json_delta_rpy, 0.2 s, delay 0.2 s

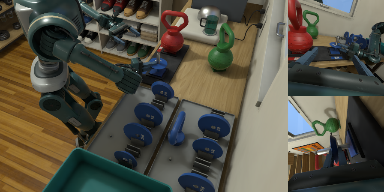R 475 -100 911, 99 13 -5, -5 0 -100, 14. L 391 82 972, 55 -83 -11, -83 -56 -1, 110. Base. Camera 189 -1044 1712, 17 67 -72, 97 -24 0

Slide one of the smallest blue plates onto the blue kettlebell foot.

{"right": {"rotation": {"roll": 0.1, "pitch": 0.2, "yaw": 0.0}, "grip": 0.48}}
